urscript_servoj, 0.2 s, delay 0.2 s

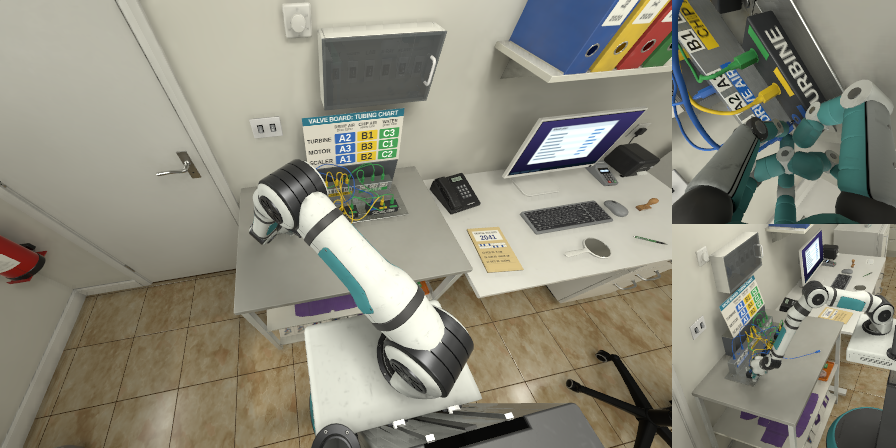R joints -35 59 93 82 -40 -141, 689 249 910, 72 -27 -63, 20 96 -19, 14, tips 0 -4 144, 26 -8 108, 16 21 108, -5 14 146, 20 7 93. Torso joints 795. Base. Camera 15 175 1731, 58 -12 -81, -20 -98 0
servoj([-0.6162, 1.0302, 1.6243, 1.4364, -0.7037, -2.4542])
rq_move(232)
set_thumb([0.000, -0.004, 0.144])
set_index([0.026, -0.008, 0.108])
set_middle([0.016, 0.021, 0.108])
set_ring([-0.005, 0.014, 0.146])
set_little([0.020, 0.007, 0.093])
set_torso([0.795])
set_base([0.000, 0.000, 0.0000])

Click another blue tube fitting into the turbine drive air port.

servoj([-0.6164, 1.0476, 1.6146, 1.4276, -0.7054, -2.4417])
rq_move(233)
set_thumb([0.000, 0.013, 0.132])
set_index([0.026, -0.008, 0.109])
set_middle([0.016, 0.022, 0.108])
set_ring([0.001, -0.005, 0.134])
set_little([0.020, 0.007, 0.094])
set_base([0.000, 0.000, -0.0002])
